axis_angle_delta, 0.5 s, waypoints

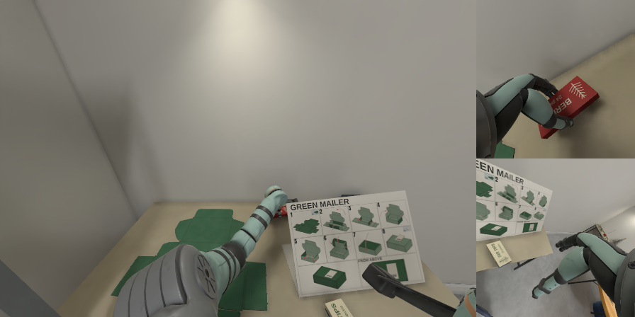R 340 45 341, 0 0 -100, 100 0 0, 81, tips 13 -10 103, 18 89 104, 3 90 105. L 526 572 53, 16 -6 -98, -36 -93 0, 50, tips 13 -6 104, 18 -69 105, 3 -69 105. Base. Head 62 21. Camera 96 84 645, 40 82 -40, 88 -47 -9

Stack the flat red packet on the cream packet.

right position: -0.1 0.0 0.0
left position: -5.9 -0.4 0.2; rotation: 0.15 -0.08 -0.99 20.5; gripper: 3.6; thumb: 0.1 -1.1 -0.1; index: 0.0 0.7 -0.1; middle: 0.0 0.4 -0.1
base: 0.0 0.0 0.0
